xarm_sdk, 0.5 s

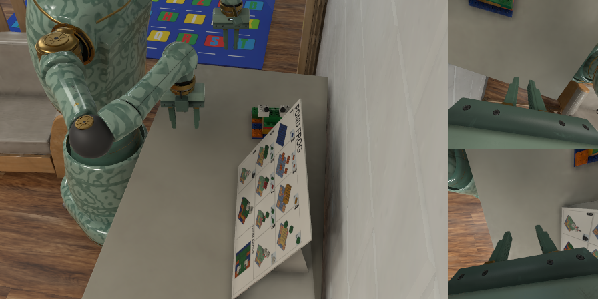R 420 -195 903, 1 0 -100, 95 31 1, 50. L 418 196 904, 0 -1 -100, -95 -31 0, 19. Base. Camera 838 -1077 1790, -23 66 -71, 94 33 0
right.set_servo_cartesian([420.4, -195.3, 903.2, 179.6, 0.1, 108.3])
right.set_gripper_position(387)
left.set_servo_cartesian([418.3, 196.2, 903.8, -179.9, -0.6, -71.8])
left.set_gripper_position(150)
base.move(0.0, 0.0, 0.0)

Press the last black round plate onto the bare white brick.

right.set_servo_cartesian([415.8, -200.5, 902.6, 180.2, 0.2, 108.3])
left.set_servo_cartesian([418.5, 196.4, 903.6, -179.9, -0.5, -71.8])
